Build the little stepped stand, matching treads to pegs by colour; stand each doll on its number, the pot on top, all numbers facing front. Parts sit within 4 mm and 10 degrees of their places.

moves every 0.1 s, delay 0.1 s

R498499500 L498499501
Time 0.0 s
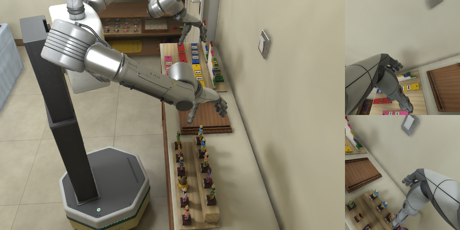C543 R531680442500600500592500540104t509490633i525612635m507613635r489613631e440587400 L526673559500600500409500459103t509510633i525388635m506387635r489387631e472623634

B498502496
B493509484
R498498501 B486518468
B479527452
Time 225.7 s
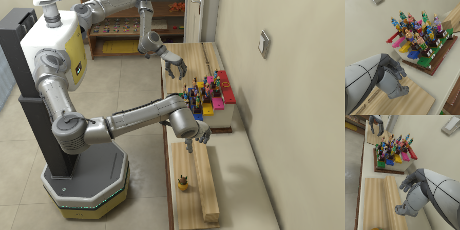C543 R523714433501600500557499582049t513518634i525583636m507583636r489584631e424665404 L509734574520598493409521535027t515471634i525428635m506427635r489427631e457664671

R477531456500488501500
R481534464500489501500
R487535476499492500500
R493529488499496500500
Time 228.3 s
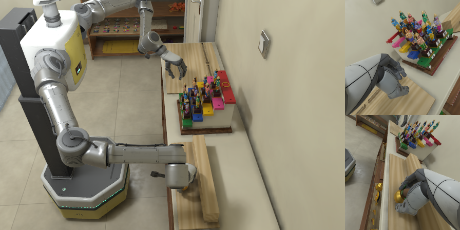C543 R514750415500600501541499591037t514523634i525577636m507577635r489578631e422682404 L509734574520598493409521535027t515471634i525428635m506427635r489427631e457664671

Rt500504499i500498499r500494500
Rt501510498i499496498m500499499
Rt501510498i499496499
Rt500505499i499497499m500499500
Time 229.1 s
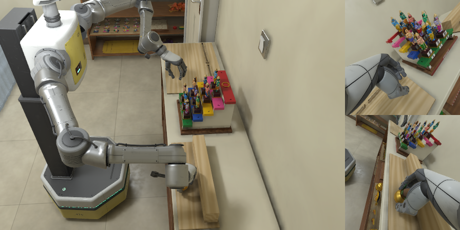C543 R514750415500600501541500591036t514524634i525576635m506577635r489572631e422682404 L509734574520598493409521535027t515471634i525428635m506427635r489427631e457664671

R500473503
R502459510
R505451519t500507499i499495499m500498499r500499500e504480500
R509452530t501508498i499494499m500497499e510480503
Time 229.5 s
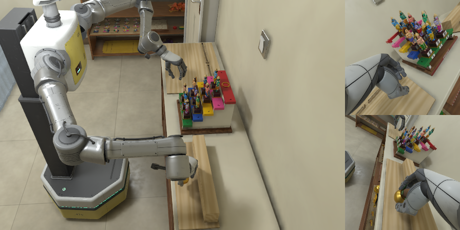C543 R514739417500600500541500591036t514524634i525576635m506577635r489571631e422677403 L509734574520598493409521535027t515471634i525428635m506427635r489427631e457664671

R512458539501499500500t501509498e513485506
R515466546t501510498e517492509
R517472549502500500500t501509498e522495512
R517477552t501509499
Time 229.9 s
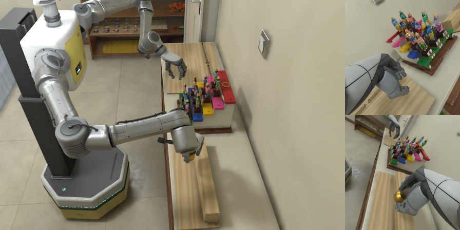C543 R520723433500600501540499592035t514525634i525576635m506576635r489571631e425670405 L509734574520598493409521535027t515471634i525428635m506427635r489427631e457664671

R517478552
R518478553501500500500
R519477552502500500500
R519475550
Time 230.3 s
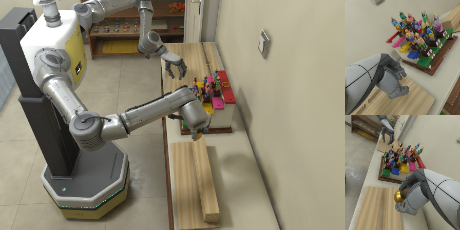C543 R529714455499600503541498591035t514525634i525576635m506576635r489571631e435669410 L509734574520598493409521535027t515471634i525428635m506427635r489427631e458664670

R519472548502500499500e529492524
R518469547502500499500e529488525
R519467545502500500500
R520465543502500500500
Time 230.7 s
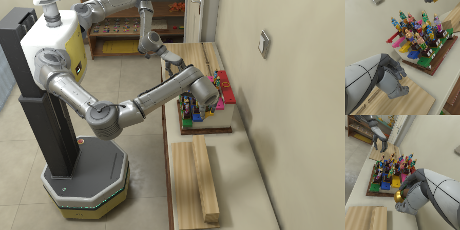C543 R537703474499600505540496591035t514525634i525576635m506576635r489571631e446666419 L509734574520598493409521535027t515471634i525428635m506427635r489427631e457664670

R520465542502500500500
R520465542503500499500
R521465542
R522466542502500499500
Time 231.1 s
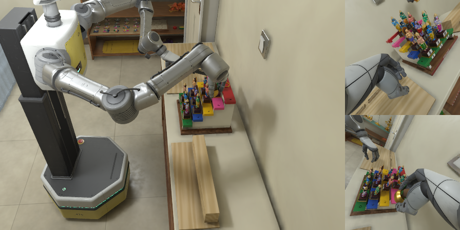C543 R547689492499600509540493591035t514525634i525576635m506576635r489571631e458661433 L509734574520598493409521535027t515471634i525428635m506427635r489427631e457664670

R522468544
R523471545501500500500e523478557
R523476545501500500500e520478563
R522493542502501499500e516488558
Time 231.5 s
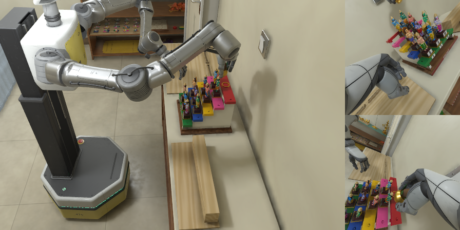C543 R557676510498599511540491591035t514525634i525576635m506576635r489571631e469653452 L509734574520598493409521534027t515471634i525428635m506427635r489427631e457664670

R518514537
R513534525
R508548514
R503551505
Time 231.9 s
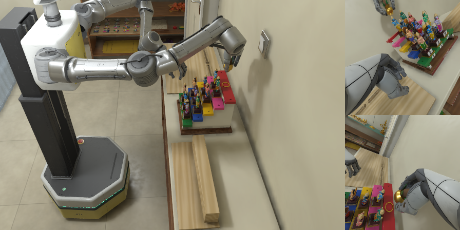C543 R565684523498599512541490591035t514525634i525576635m506576635r489571631e474651471 L509734575520598493409521534027t515471634i525428635m506427635r489427631e457664671

R499542501
R497525500
R497510499
hold
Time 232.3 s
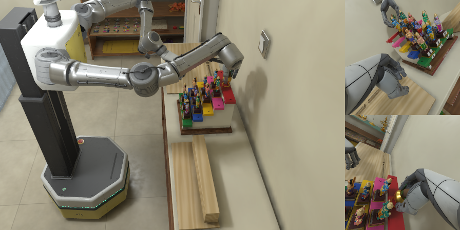C543 R566699524499599512541490591035t514525634i525576635m506576635r489571631e475662470 L509734574520598493409521535027t515471634i525428635m506427635r489427631e457664671

hold
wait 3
R497499499
R496499498
hold
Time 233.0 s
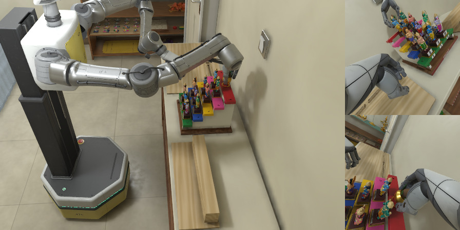C543 R566699524499599512541489591035t514525634i525576635m506576635r489571631e475663470 L509734574520598493409521534027t515471634i525428635m506427635r489427631e457664671

hold
hold
hold
R498502499500500499500
R498505498499500498500
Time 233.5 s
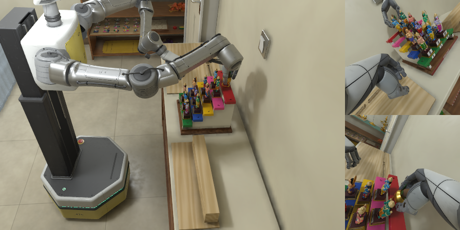C543 R565700524499599512541489591035t514525634i525576635m506576635r489571631e475663469 L509734574520598493409521535027t515471634i525428635m506427635r489427631e457664671

R498506498e500501500 Le500501499
R497503498499500499500
R498501499497500499500
R498501499494500499500
